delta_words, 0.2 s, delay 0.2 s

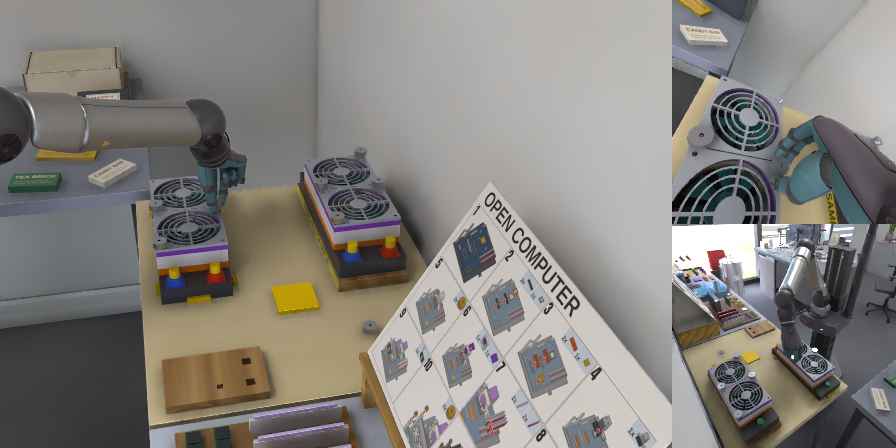R -201 751 1231, -1 100 -2, 11 2 99, 16, tips 13 31 124, 24 62 125, 6 61 124, -10 40 58, -21 41 53. Base. Camera 848, 1 54 84, 100 -2 0

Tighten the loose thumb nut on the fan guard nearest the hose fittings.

R left 1 up 1 away 1 cw 45 tipright 1 close 15t504519494i498491497m500494497r499501498l500501498 B500500500
